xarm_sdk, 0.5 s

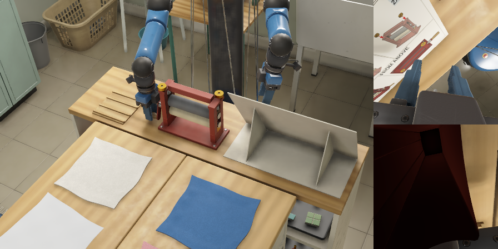R 551 -228 26, 2 3 -100, 93 -38 1, 24. L 559 198 142, 5 -20 -98, -97 -24 1, 43. Base. Camera 1963 203 1342, -71 -15 -69, -14 99 -7
right.set_servo_cartesian([551.5, -227.7, 26.4, 179.6, -1.8, 67.7])
right.set_gripper_position(216)
left.set_servo_cartesian([558.8, 197.8, 141.6, 179.7, -12.1, -75.9])
left.set_gripper_position(385)
base.move(0.0, 0.0, 0.0)

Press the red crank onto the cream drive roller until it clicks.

right.set_servo_cartesian([537.7, -221.7, 26.4, 179.7, -1.8, 67.8])
right.set_gripper_position(189)
left.set_servo_cartesian([557.6, 198.1, 142.2, 179.8, -12.1, -75.9])
base.move(-0.2, 0.0, 0.0)
